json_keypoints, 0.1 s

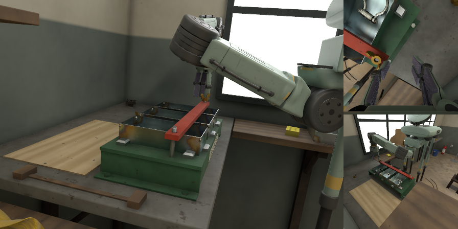R 563 -253 144, 0 0 -100, 57 -82 0, 56. Base. Camera 405 762 289, 25 -94 -23, -96 -28 9
{"arm": {"points": [562.9, -252.7, 263.9, 541.8, -221.2, 143.8, 585.2, -284.0, 143.9]}, "base": [0.0, 0.0, 0.000]}

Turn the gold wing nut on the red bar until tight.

{"arm": {"points": [542.8, -233.0, 263.9, 519.2, -203.2, 143.8, 567.5, -262.5, 144.0]}, "base": [-0.1, 0.0, 0.000]}
